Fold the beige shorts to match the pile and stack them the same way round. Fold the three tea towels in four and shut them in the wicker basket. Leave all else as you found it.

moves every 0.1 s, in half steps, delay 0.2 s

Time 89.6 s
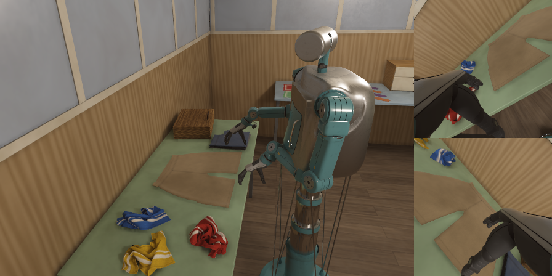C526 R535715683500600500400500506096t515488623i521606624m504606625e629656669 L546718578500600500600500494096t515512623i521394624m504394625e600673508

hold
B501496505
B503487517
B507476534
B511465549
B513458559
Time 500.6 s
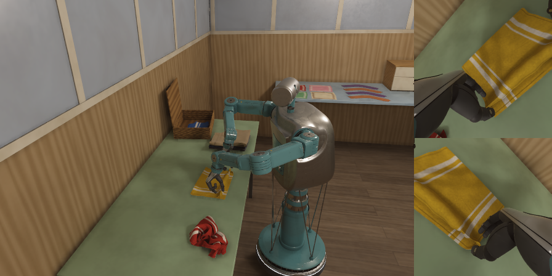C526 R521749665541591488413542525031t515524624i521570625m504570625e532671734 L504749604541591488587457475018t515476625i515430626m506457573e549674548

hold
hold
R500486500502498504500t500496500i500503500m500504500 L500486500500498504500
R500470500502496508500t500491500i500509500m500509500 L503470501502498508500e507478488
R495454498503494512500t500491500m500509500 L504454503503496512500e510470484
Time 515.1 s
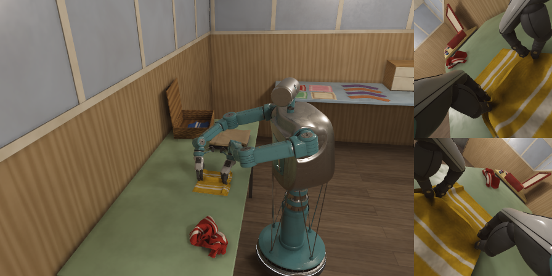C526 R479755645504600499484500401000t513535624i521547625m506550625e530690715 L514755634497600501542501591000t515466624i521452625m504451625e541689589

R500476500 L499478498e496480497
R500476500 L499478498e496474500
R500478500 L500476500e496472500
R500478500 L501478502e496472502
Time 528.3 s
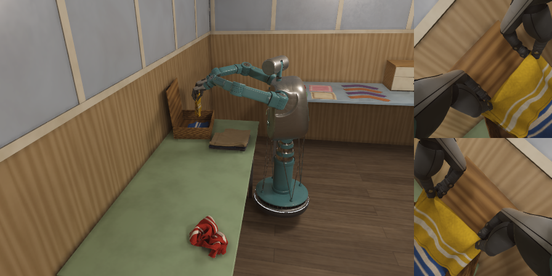C526 R474688863473596500404473497000t512536624i521547624m506550625e575648898 L470687826473596506593527476000t517465624i521451625m504452625e544649754

R473520504500500509500 L473520504500500509500
R475518503500500509500 L473520504500502509500
R475520503502500508500 L473518504503502510500
R473520504503502510500 L475520503503500510500
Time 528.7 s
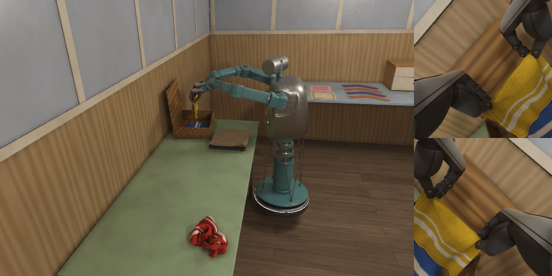C526 R468691864467595500405467497000t512536624i521547624m506550625e573652896 L464691827468594507591533476000t517465624i521451625m504452625e543653756

R475522503501502511500 L476522505501500511500
R478522504500500509500 L478526504500500509500
R480526505501500506500 L479526503501500506500
R481528502501500506500 L480528501501500506500
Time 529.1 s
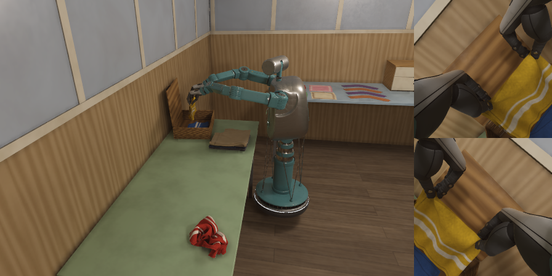C526 R463696865461592501408461497000t512536624i521547624m506550625e571657893 L458696827461592508589539476000t517465624i521450625m504452625e542657759

R483532502501500506500 L483528502501500506500
R486530502501500506500 L486532502501500506500
R486530502501500506500 L486530502501500506500e501516511
R485530501501500506500 L487532502501500506500
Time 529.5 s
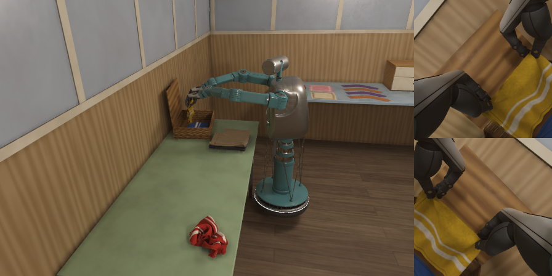C526 R458702865457590501410457497000t512536624i521547624m506550625e569662891 L454702828457590508587543476000t517465624i521450625m504452625e542662761

R486532502501500506500i497476486 L487530500501500506500
R487532502501500506500 L487532502501500506500
R489532501501500506500 L487532502501500506500
R492532502e495520485 L492532502
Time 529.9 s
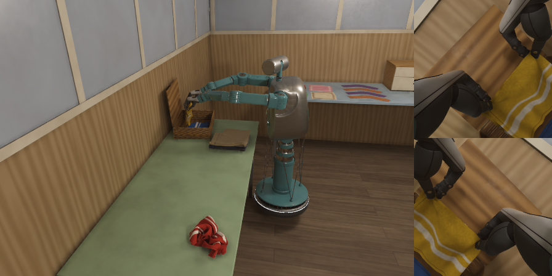C526 R455708866453588502412453497000t512536624i521547624m506550625e568668888 L451708828453588508585547476000t517464624i521450625m504452625e542666763

R495532503e496516487 L496532500501500502500
R499532498e501518493 L500534500501500502500
R504534498e503522501 L504534500
R511530499e503514510 L511530499500500500500
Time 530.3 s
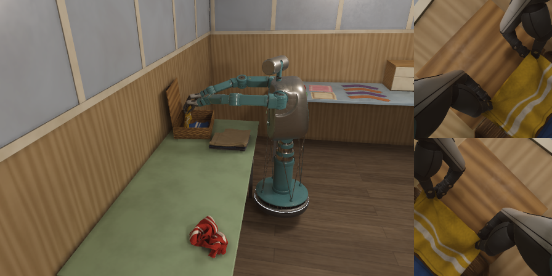C526 R453715866451587502413451497000t512536624i521547624m506550625e567672886 L449715829451587509583550476000t517464624i521450625m504452625e542672765

R515528499 L516528497499500498500
R521526499499500498500 L521524497498500496500
R523524498500500496500 L525524497500500496500
R525520497500500496500 L525522497500500496500
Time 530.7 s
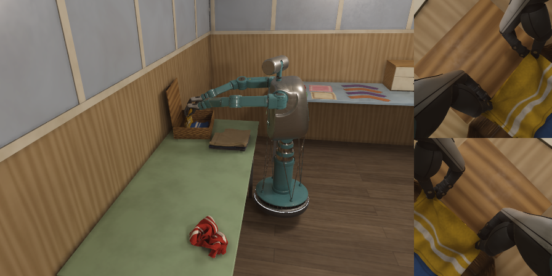C526 R455722866451587502413451497000t512536624i521547624m506550625e567676887 L451722828451587509583550476000t517464624i521450625m504452625e542675764

R527520496499500494500 L525520497500500496500
R528520498499500494500 L525520497499500494500
R526520499499500494500 L527520496499500494500
R525520497498500492500 L527520496498500492500e497494490
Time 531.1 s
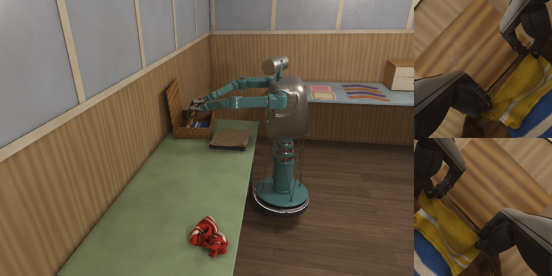C526 R461727865454589502411454497000t512536624i521547624m506550625e569677893 L457727828453588509585547476000t517464624i521450625m504452625e541676761

R527520496498500492500 L525520497498500492500
R527520496498500492500 L526518499498500492500
R526520499499500489500 L528520498499500489500
R525520497499500489500 L527518496499500489500
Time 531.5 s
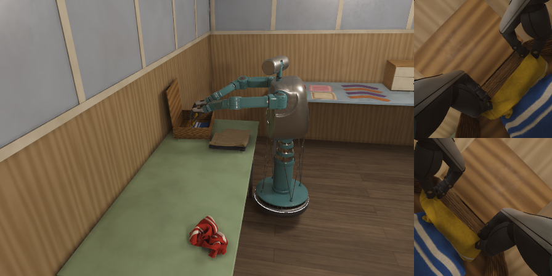C526 R466731864458591501409458497000t512536624i521547624m506550625e571677897 L462731827458590508587543476000t517464624i521450625m504452625e541675758

R527518496499500489500 L524520495497500490500
R527518496499500489500e502492508 L525520497497500490500
R525518497498500487500e503488507 L527518496498500487500
R526518499498500486500e503488505 L527516496499500485500
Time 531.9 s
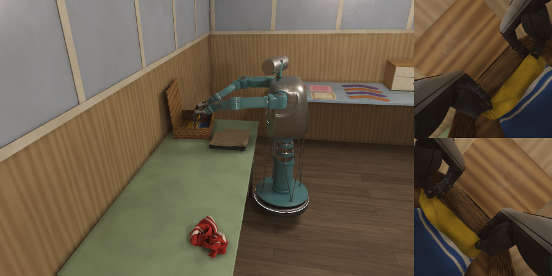C526 R472735864465594500406465497000t512536624i521547624m506550625e572677900 L468735826465593507590536476000t517464624i521450625m504452625e541675756

R528518498498500486500e503490505 L525516497499500485500
R527518496498500486500 L525518497498500486500
R525518497498500486500 L525520497498500486500
R519514498498500487500 L521514499498500487500
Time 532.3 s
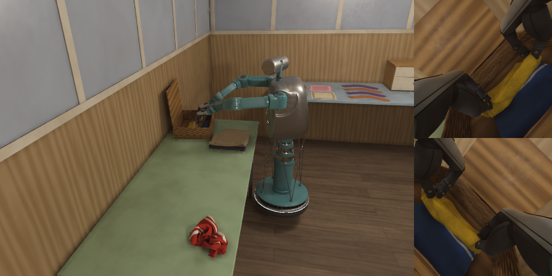C526 R478739863474597499403474498000t512536624i521547624m506550625e572674901 L474739826474596507593527476000t517464624i521450625m504452625e541675754

R514510498500500491500 L515510499498500492500
R508504498 L508504498
hold
L500500500
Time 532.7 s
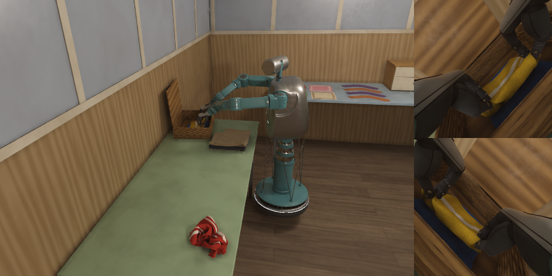C526 R483742863482598498402482498000t512536624i521547624m506550625e573674902 L479742825482598505595519475000t517464624i521450625m504452625e541675754

R500500500
Rt507536482 Lt503463481i496527485m502512493
Rt505526489i498487493m499495496 Lt502474488i498516491m501504496
R502500499t503503498i500508500m498510499 Lt499496497i500493500m501488500
Rt503487501i500521502m498515500 Lt498513500i500480500m500481500
Rt503483501i500525500m499520500 Lt498517501i500478500m501477501
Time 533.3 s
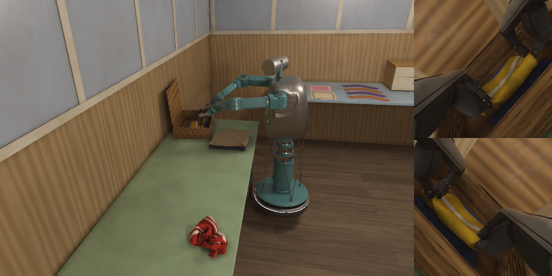C526 R483743863483598498402483498000t512536624i521547625m506551625e573674902 L479743825482598505595518475000t517464624i521450625m503452625e541676754

Rt502482502i499522500m500516501 Lt499518502i500481500
Rt500492500i499510499m500509500 Lt500508501i500492500m500492501
Rt500498500i500502500m500503500 Lm500498500
Lt500499500i500501500
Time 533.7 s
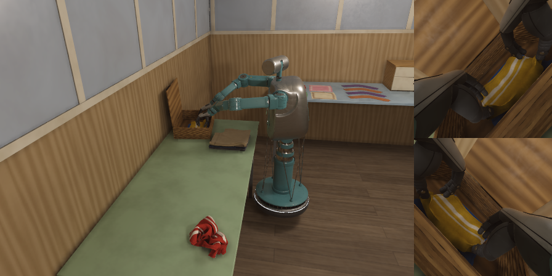C526 R484743862483599498402483498032t515523624i522570625m504570625e573674902 L479743825482598505595518475033t515477624i521429626m504429625e541676754

Rm500499500
Ri500499500
L502498499
R502498499
L504498498
R503498501 L504498500e500492500
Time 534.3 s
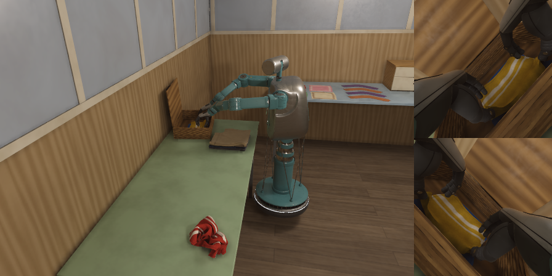C526 R484743862483599498402483498037t515521624i521572625m504572625e573674902 L479742825482598505595518475037t515479625i521427625m504427625e541675753

R504498500 Le500490500
L502498499
R502498499 L502498499
R502498499 L502496499
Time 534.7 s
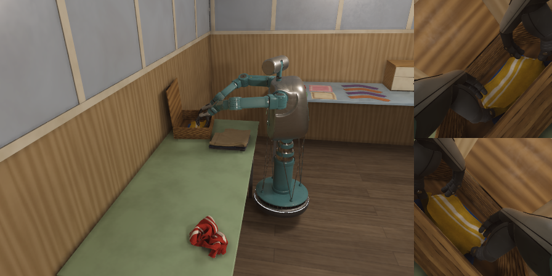C526 R484742862483598498402483498036t515521624i521572625m504572625e573673903 L480742825482598505595518475037t515479625i521427625m504427625e540674753

R503498501
L502500499
L502500499
hold
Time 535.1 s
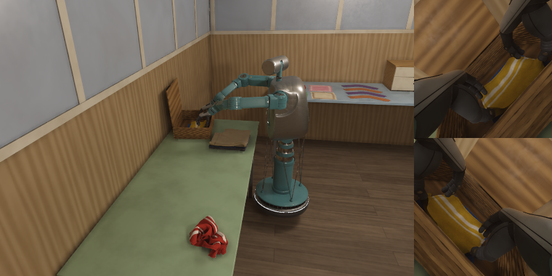C526 R485742862483598498402483498036t515521624i521572625m504572625e573673903 L481741825482598505595518475037t515479625i521427625m504427625e540674753

hold
R500490500 L498490501
R500478500 L498478501
R500464500 L500466500
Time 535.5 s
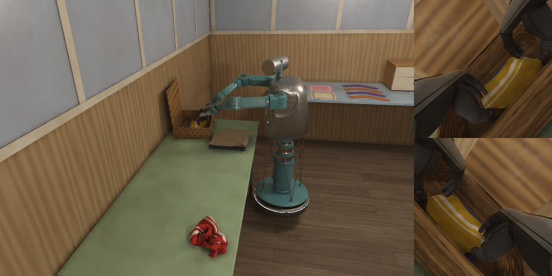C526 R485742862483599498402483498036t515521624i521572625m504572625e573673903 L481741825482598505595518475037t515479625i521427625m504427625e540674753

R499456498 L500458500
R497454499e503468501 L497452499
R496452502e502466499 L496452500501500497500
R494452505498502496500 L491452500502498495500
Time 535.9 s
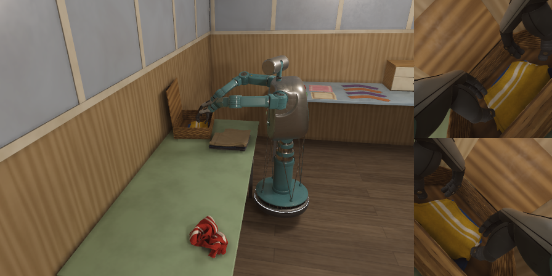C526 R485734862483598498402483498036t515521624i521572625m504572625e574669904 L480733825482598505595518475037t515479625i521427625m504427625e540670752

R491454509497506495500 L488454497502496495500
R488454508497506493500 L488454497501496493500
R488454508497506493500 L487456495503494492500e503474505
R491454509497506495500 L486454498503496492500
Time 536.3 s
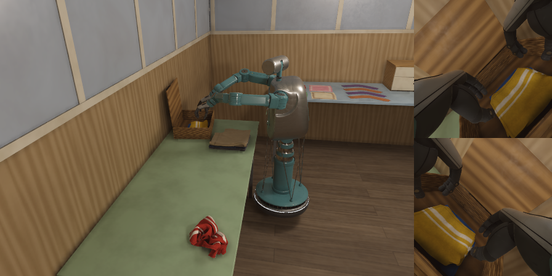C526 R483724864485599498401485501036t515521624i521572625m504572625e574663904 L479723825486599506596515477037t515479625i521427625m504427625e541665751

R491456509497506495500 L486454498501496493500
R491464509497506495500 L488462497501496493500
R494474505498504496500 L492476497
R496486502499502498500 L497488499501498497500
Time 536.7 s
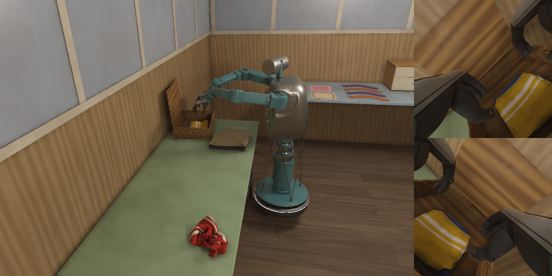C526 R481715865489599496401489505036t515521624i521572625m504572625e574659902 L476715824491599507597511480037t515479625i521427625m504427625e541660752

hold
hold
hold
R515500499499502498500 L512500492
R531500496500502496500 L526498485498500496500
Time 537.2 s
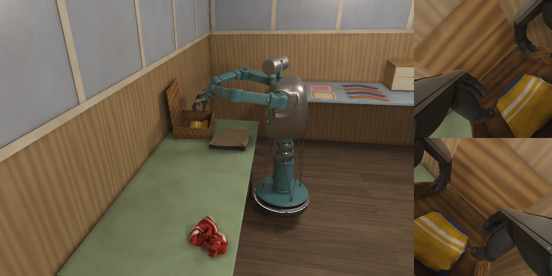C526 R481711866491599495401491507036t515521624i521572625m504572625e574658901 L475712824493599507598508482037t515479625i521427625m504427625e541659753

R550496494502504495500e521474525 L543496475497500495500
R565496491501504493500e522470527 L555496471497502493500
R572496488500504491500e525472528 L561498466494502492500
R573496490502506490500e523476525 L562496468494502492500
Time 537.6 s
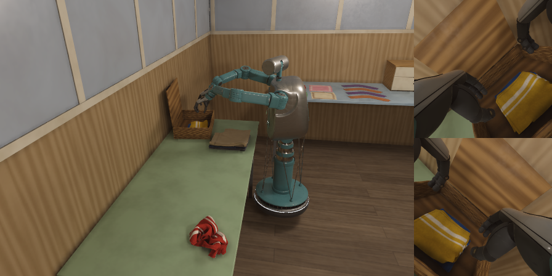C526 R487711865493600496401494509036t515521624i521572625m504572625e576655904 L481711821495600506598506482037t515479625i521427625m504427625e542658748

R571498490502506490500e522478523 L562498468496500491500
R570498489499506489500e523478520 L560496469496500491500e505488478
R572496488499504489500 L562496468496502491500e510482466
R573498490501504488500 L561498466497502490500e512484461
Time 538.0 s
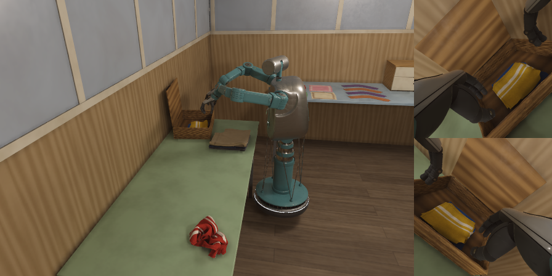C526 R502711863499600497401499512036t515521624i521572625m504572625e581650910 L494711814500600503598500481037t515479625i521427625m504427625e543654739

R571498490502506490500 L561498466496500491500e511486464
R570496489502506490500e512488506 L560494469496500491500e513488467
R571496490501506488500e519484511 L562496468496502491500e510490466
R568496489499504489500e518482509 L559498470496502491500e514492469
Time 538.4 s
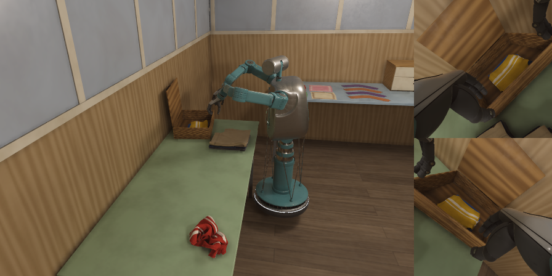C526 R518710861506600497402506516036t515521624i521572625m504572625e586646914 L508710807506600500598494480037t515479625i521427625m504427625e546651730

R556498491501504493500 L548498475497500493500
R541500494502502495500 L536498483497500495500
R521500497500502496500 L518498491
L505500497
